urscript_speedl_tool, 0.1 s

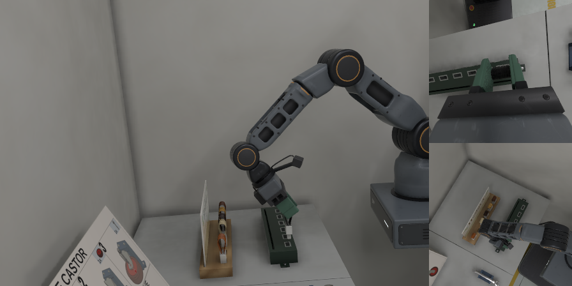R 155 466 1210, 57 82 -3, -5 0 -100, 30. Camera 602, -2 22 98, 100 10 0

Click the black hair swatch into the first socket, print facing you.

speedl(in_tool([-0.002, 0.001, 0.007, 0.03, 0.00, -0.03]), a=5)
rq_move(255)
